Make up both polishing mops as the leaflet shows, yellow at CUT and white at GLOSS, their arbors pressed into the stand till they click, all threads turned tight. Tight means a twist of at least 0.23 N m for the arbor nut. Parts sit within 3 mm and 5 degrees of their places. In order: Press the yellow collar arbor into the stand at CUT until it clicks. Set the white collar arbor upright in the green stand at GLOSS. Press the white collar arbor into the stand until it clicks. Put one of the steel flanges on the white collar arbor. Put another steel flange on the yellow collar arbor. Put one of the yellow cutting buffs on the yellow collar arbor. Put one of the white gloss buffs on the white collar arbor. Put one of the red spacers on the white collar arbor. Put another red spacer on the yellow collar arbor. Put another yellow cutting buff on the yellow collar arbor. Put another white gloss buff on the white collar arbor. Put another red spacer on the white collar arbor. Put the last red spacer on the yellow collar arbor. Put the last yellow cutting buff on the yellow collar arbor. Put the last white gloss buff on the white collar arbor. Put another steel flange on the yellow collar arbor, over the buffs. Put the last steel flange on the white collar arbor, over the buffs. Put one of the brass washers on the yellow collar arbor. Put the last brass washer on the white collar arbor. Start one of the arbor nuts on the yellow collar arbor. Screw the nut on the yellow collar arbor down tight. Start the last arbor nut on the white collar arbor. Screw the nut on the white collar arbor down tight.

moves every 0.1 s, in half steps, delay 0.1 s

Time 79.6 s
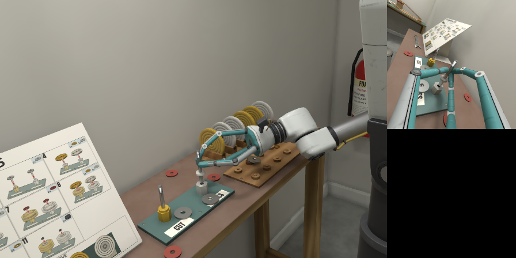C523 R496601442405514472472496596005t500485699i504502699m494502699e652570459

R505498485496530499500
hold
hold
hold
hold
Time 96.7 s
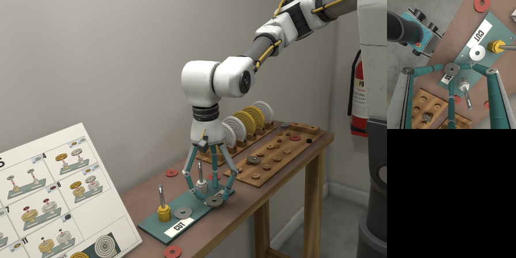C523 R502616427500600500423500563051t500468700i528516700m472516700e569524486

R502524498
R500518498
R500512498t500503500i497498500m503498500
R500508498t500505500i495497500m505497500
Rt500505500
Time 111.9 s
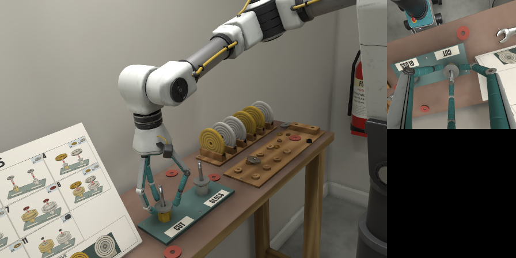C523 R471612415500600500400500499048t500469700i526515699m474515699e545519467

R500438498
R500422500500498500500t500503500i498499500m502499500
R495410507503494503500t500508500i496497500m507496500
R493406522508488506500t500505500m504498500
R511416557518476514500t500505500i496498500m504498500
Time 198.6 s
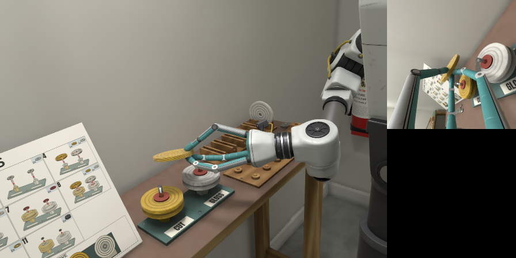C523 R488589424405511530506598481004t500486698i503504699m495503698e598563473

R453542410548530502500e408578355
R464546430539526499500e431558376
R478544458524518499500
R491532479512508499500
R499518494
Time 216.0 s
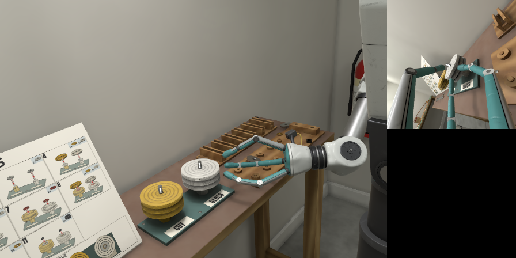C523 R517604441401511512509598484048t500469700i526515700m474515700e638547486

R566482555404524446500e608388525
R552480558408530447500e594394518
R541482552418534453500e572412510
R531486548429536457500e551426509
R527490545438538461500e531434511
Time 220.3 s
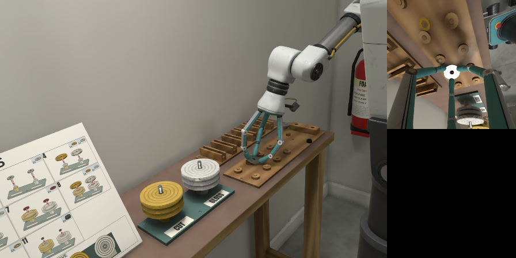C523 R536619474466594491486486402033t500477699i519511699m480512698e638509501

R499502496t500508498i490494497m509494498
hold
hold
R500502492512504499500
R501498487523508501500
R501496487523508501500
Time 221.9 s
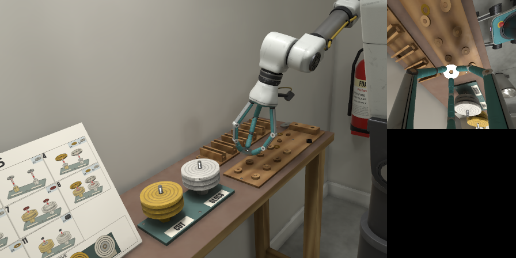C523 R526606465471596502482497402029t500480698i518510699m480510699e619505504

R397444406498500484500
R394450405498500484500
R394454403499500486500
R394456403499500486500e343470451
R394460403499500486500e349468442
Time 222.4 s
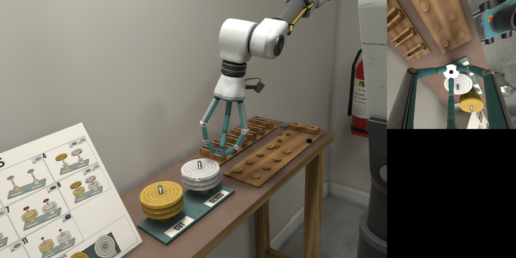C523 R506596447481598501481498402029t500480698i518510699m480510699e585499499

R392462403499500486500
R392468401499500486500
R389472400499500486500
R392480401499500486500
R397500406499500486500
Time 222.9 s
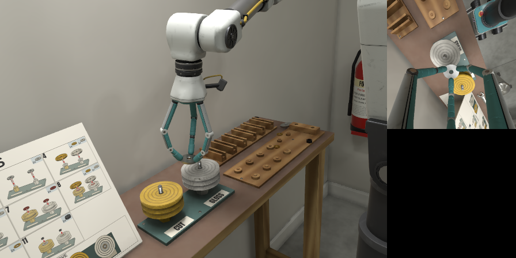C523 R487590430491600501481499402029t500480698i518510699m480510699e562496486

R409522416499500486500
R437532440500500490500
R466534467
R489522488
hold
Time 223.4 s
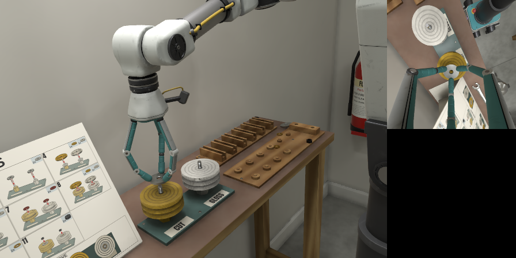C523 R471593415500600500481500402029t500480698i518510699m480510699e543500469

hold
hold
hold
R500502498e500496500
R500506498
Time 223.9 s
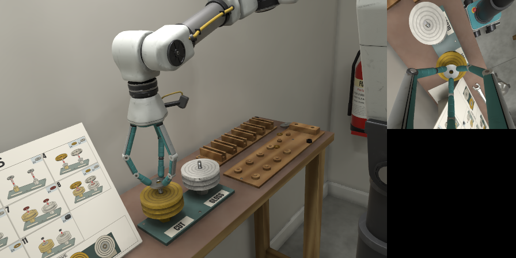C523 R471595415500600500481500402029t500480698i518510699m480510699e543501469

R502510498
R501510496
R501512496
R499510496
R500508498
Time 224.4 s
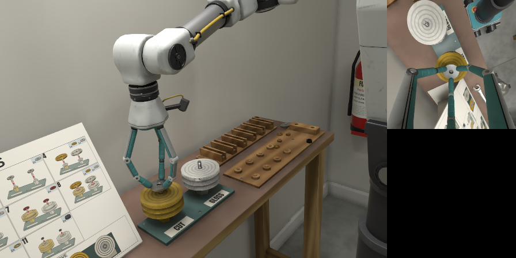C523 R471597415500600500481500402029t500480698i518510699m480510699e543502468

hold
hold
hold
R500508498
R500516498i491495497m508496497
R500520498t500501499i495498498m505498498
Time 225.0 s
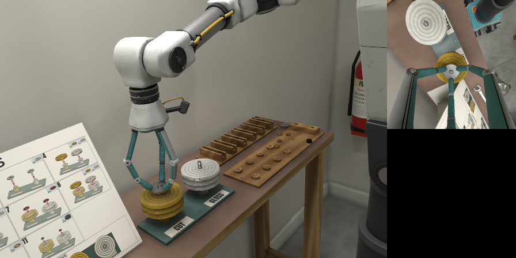C523 R471598415499600500481500402029t500480698i518510699m480510699e543502468

R500516498t500495501i503502500m498502500
Rt500491501i507505501m494505501
Rt500491501i508505501m492505501
Rt500495501
hold
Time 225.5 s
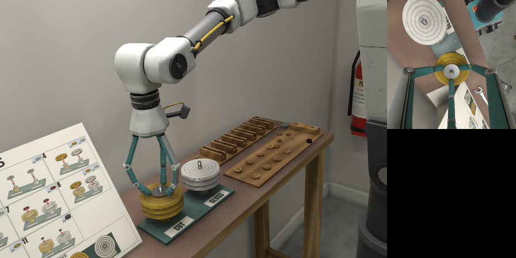C523 R471601415499600500481500402047t500470699i526515699m474515699e543504468

hold
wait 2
R499480496
R504464501500502498500t500498499i502501500m499501500
R522448526500514498500t500498499
R548444557497526497500t500498500e550464558
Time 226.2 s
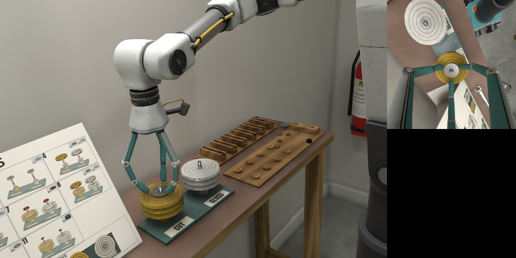C523 R472597416500600500480500402051t500468699i528516699m473516699e544502469

R572454590497536497500e578466583
R589470611497540495500e594474589
R599488621497540495500e607486591
R602496623498538492500e614490585
R602504623498538492500e616492578
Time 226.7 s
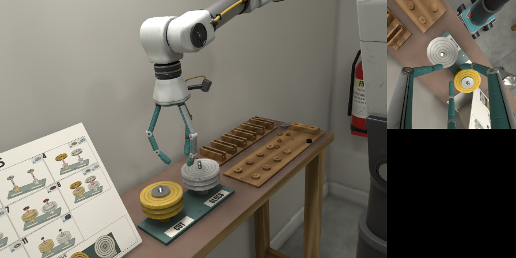C523 R486592434502600498458499409052t500467699i528516699m472516699e557497483

R600504623498538492500e616492568
R599508621499536494500
R599506621501536494500
R601510621501536494500
R601512621500536492500e617496537
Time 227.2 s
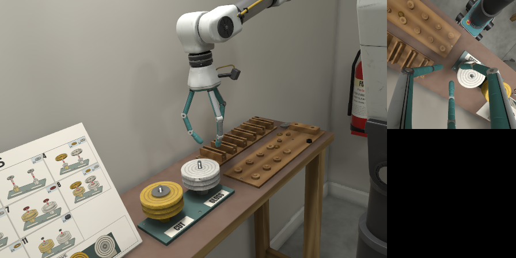C523 R507593459505600496436500423052t500467699i528516699m472516699e581496497

R601516621500536492500
R599516621500534492500
R599516621501534494500
R599518621501534494500e609506512
R602520623501536494500e602500508
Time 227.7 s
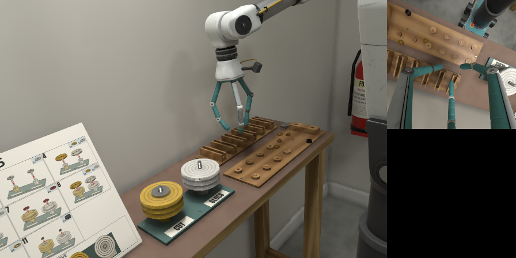C523 R527596484508599493420503440052t500467699i528516699m472516699e605496503

R601520621503536493500
R599522621502536491500
R599522619502536491500
R599524619502536491500e569508495
R601528619502536491500e558508493
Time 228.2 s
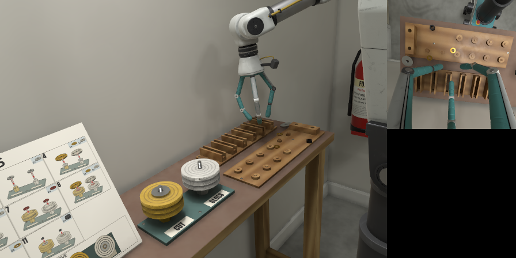C523 R547601508511599491408507462052t500467699i528516699m472516699e623497504

R603530618502536491500e548510495
R602536616504536491500e539512493
R599548611504540491500
R593554602504540491500
R569556570505530493500
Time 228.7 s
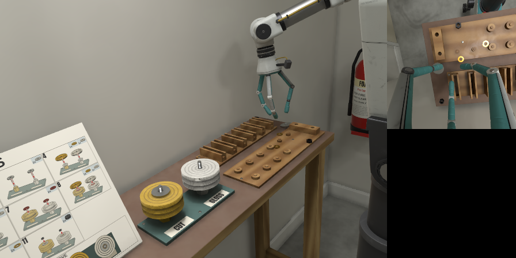C523 R567609532514598489402513487052t500467699i528516699m472516699e632499503

R543550537503518495500
R519532510
hold
hold
hold
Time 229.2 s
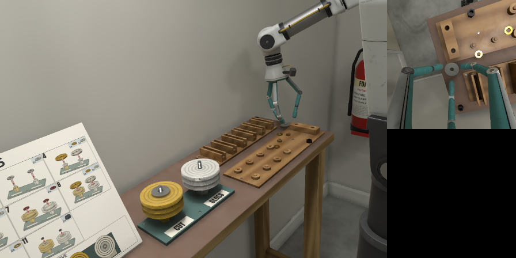C523 R575617539516598488401516498052t500467699i528516699m472516699e633504503

hold
R501500496502520500500
R501506496503536497500
R503512495503536497500
R503514495
R503516495502510500500
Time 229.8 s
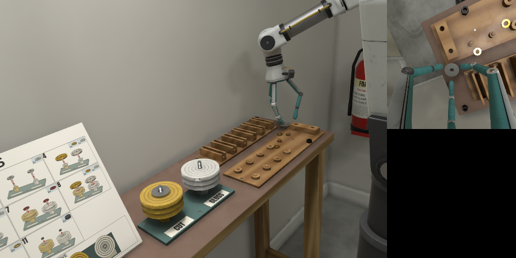C523 R575618539515598487402517513052t500467699i528516699m472516699e633505503

R503516493e494506501
R503514493
R501510496t500503500i498499500m502499500
R501506496t500505500i496498500m504498500
Rt500505500
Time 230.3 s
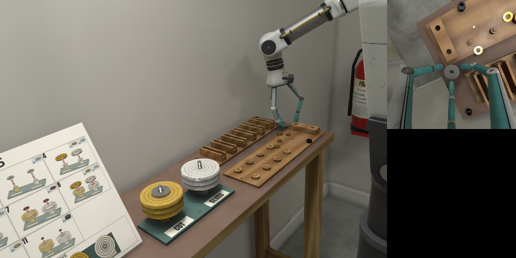C523 R575622538515598488403517516050t500469699i527516699m473516699e632505503

Rt500505500i496498500m504498500
Rt500505500i496498500m503498500
Rt500505500i496498500m503498500
Rt500502499i498498499m502499500
Rt500505498i493495498m507496498
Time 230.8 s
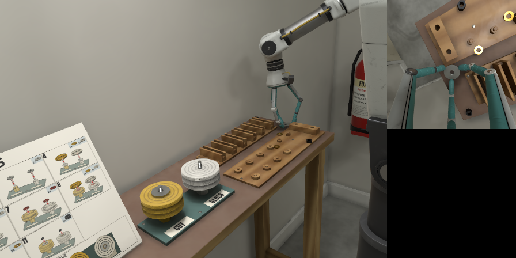C523 R575622538515598488403516516038t500476699i522513699m478513699e632505503

Rt500506498i492494497m509495498
Rt500506499i492495498
Rt500506499i492495498
Ri492496498
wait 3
Rt500506499i492496499m506496499
Rt500504499i492495498m508496498
Rt500505499i491495498m509495498
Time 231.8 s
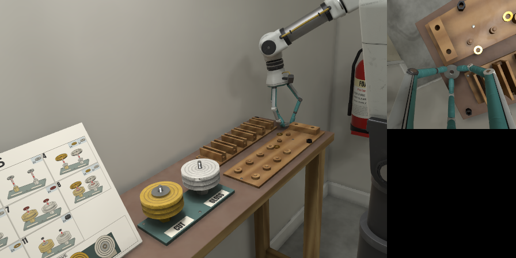C523 R575621538515598488403516516031t500480698i519511698m480511698e632505503

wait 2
R501502496
R502498498
R502494498
R500488498
R496470493500496500500
R489446486500490502500
R474424465499480504500
R456410442499472506500e516464500
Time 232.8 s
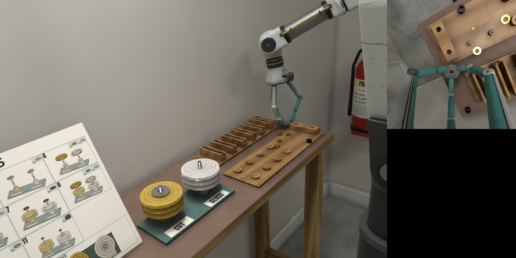C523 R575618538515598488402516514031t500480698i519511698m480511699e634504503

R439410420498466509500e512464499
R429416405498462509500e498466502
R422426399498460509500e490474502
R419436395497460507500e479474505
R418442393497460507500
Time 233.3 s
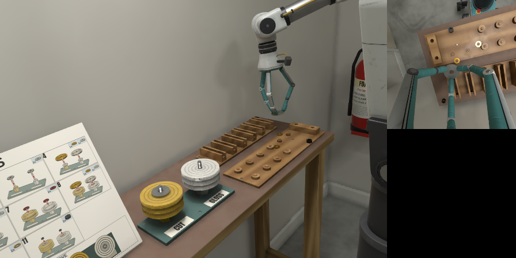C523 R563602524512599490401511492031t500480698i519511698m480511699e636497503

R416448392497462507500
R416452390500462508500
R413454388500462508500
R415458388500460508500e435484504
R413460388499460506500e429484504
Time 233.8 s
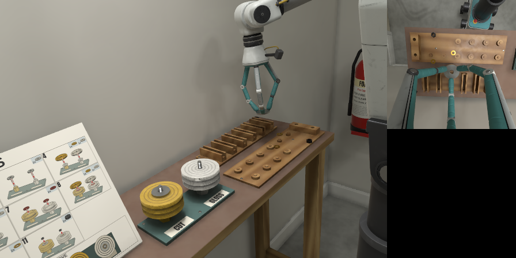C523 R546592503509599493406506466031t500480698i519511698m480511699e627493504

R413464386499460506500e422482501
R413468386499460506500e416488499
R413472386499460506500e408492494
R411474387499460506500e406494491
R410480385501460506500e400494486
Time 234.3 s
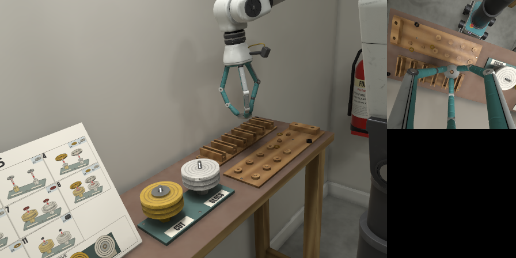C523 R529585482507600495419502441031t500480698i519511698m480511699e610490504

R410482385502458508500e397498480
R412488384502458508500e391500473
R412494384502456508500e390504467
R412504384501456506500e389508462
R413516386501456506500e392514457
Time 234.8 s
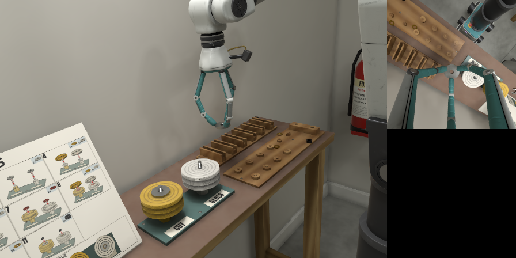C523 R511583460504600498439500421031t500480698i519511698m480511699e588489500

R422538399501456506500
R436560416503460505500
R461562445503472505500
R481550469
R493528489
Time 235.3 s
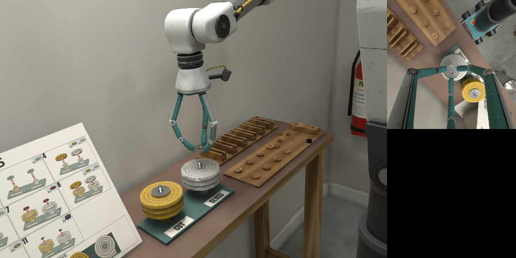C523 R496592441501600500465500406031t500480698i519511698m480511699e568496490

hold
hold
hold
hold
R499502496
R497508497
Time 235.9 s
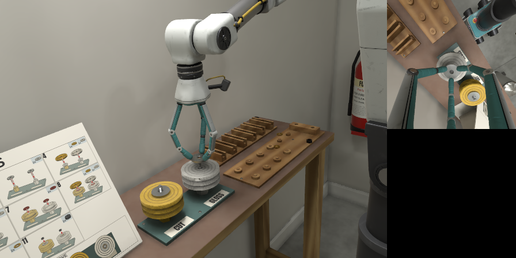C523 R495595440500600500466500406031t500480698i519511698m480511699e568497490

R497510497
R497512497
R499510496
R501510496
hold
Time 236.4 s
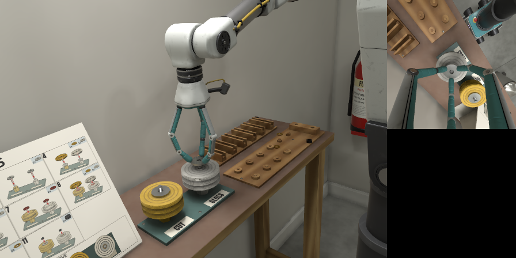C523 R495597440500600500466500406031t500480698i519511698m480511699e567498490

hold
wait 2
R499508496
R500516498t500506498m510495497
R500520498t500502499i495497498m506497498
R500514498t500495500i502501500m499501500
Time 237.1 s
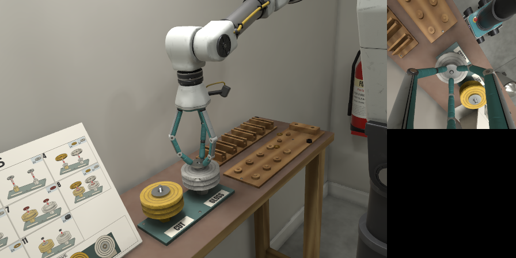C523 R495599440500600500466500406031t500480698i519511698m480511699e567500490

Rt500490501i507504501m494504501
Rt500490501i508505501m493505501
Ri505503501
Rm498501500
hold
